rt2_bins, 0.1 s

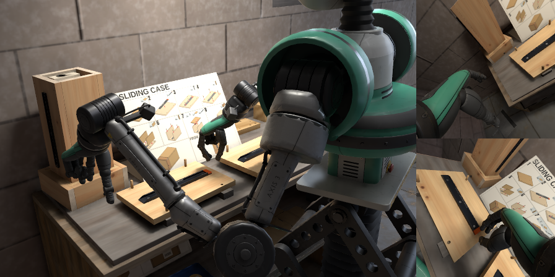R 408 -40 936, -3 0 -100, 96 29 -3, 13, tips 15 33 124, 24 60 125, 6 61 125, -10 40 66, -21 39 60. L 397 401 1041, 0 0 -100, -97 26 0, 96, tips 15 12 123, 24 -105 124, 7 -106 126, -10 -40 66, -21 -39 59. Base. Camera -230 867 1454, 54 -75 -38, -82 -58 -3

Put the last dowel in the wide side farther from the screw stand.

0 129 110 128 129 128 125 221 128 128 128 128 128 128 128 128 128 128 128 128 128 128 128 128 128 128 128 128 128 0 128 128 128 128 128 128 128 128 128 128 128 128 128 128 128 128 128 128
